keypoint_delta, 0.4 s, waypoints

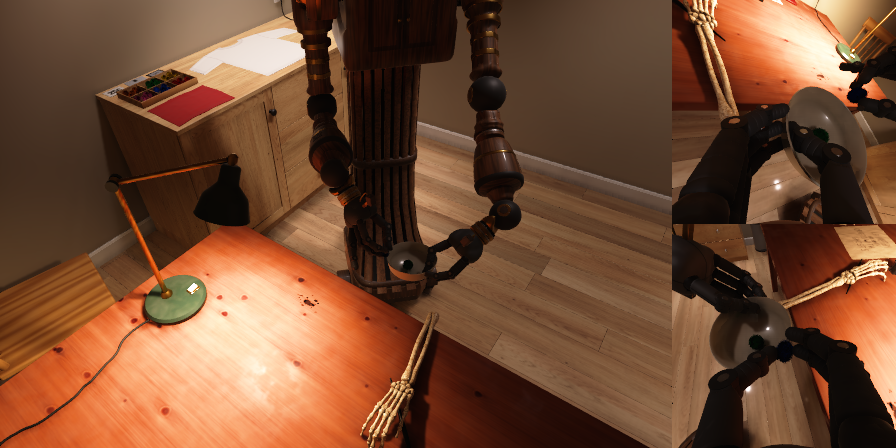R 72 828 838, 50 61 -62, -76 -4 -65, 16, tips 0 -17 145, 23 11 145, 0 17 147, -23 85 142. L 190 870 785, -80 50 -32, -53 -36 77, 0, tips 0 8 144, 23 -3 145, 0 -7 146, -23 -3 145. Camera 955, -4 66 75, 100 6 0

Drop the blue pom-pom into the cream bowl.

R549511481514501520529499518i500501500m500500500r500500500 L501499501499501499499501499t500479489i500511494m500516492r500513493
